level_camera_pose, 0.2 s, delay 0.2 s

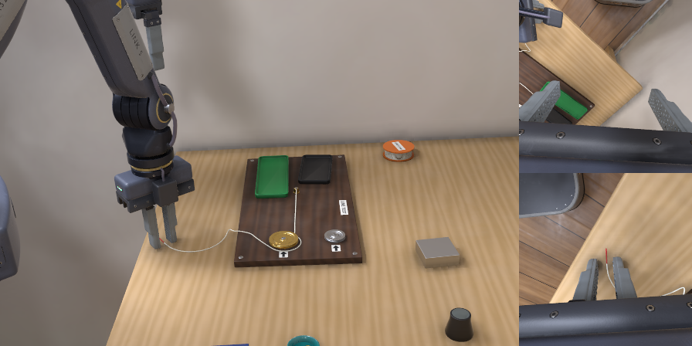R -192 554 921, -1 100 0, 82 0 57, 18. L -222 310 1113, 0 100 0, -58 0 82, 110. Camera 568, -3 44 90, 100 7 0
R452639480499600500582500557018 L444577528500600500442500582110

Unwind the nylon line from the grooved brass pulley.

R452639480500600500582500557015
